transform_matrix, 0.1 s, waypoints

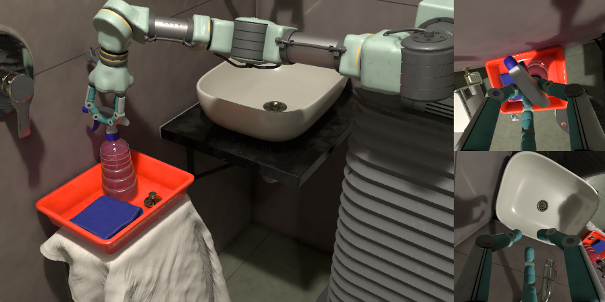R 591 -198 1126, 0 0 -100, 0 100 0, 30, tips 0 -23 147, 20 12 147, -20 12 147. L 667 411 910, 22 8 -97, 35 -94 0, 12, tips 0 23 146, 5 -8 143, -6 -7 143. Camera -185 1056 1482, 52 -66 -54, -79 -61 -1
right matrix: -1.000 0.002 -0.002 0.591 0.002 1.000 0.000 -0.198 0.002 0.000 -1.000 1.126; gripper: 0.030; thumb: 0.000 -0.023 0.147; index: 0.020 0.012 0.147; middle: -0.020 0.012 0.147
left matrix: 0.912 0.346 0.221 0.667 0.337 -0.938 0.079 0.411 0.235 0.002 -0.972 0.910; gripper: 0.012; thumb: 0.000 0.023 0.146; index: 0.005 -0.008 0.143; middle: -0.006 -0.007 0.143

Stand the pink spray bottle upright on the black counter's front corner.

right matrix: -1.000 0.002 -0.001 0.591 0.002 1.000 0.000 -0.198 0.001 0.000 -1.000 1.126
left matrix: 0.911 0.347 0.223 0.667 0.337 -0.938 0.081 0.411 0.237 0.001 -0.972 0.932; gripper: 0.022; thumb: 0.000 -0.010 0.126; index: -0.018 0.014 0.119; middle: 0.018 0.013 0.119
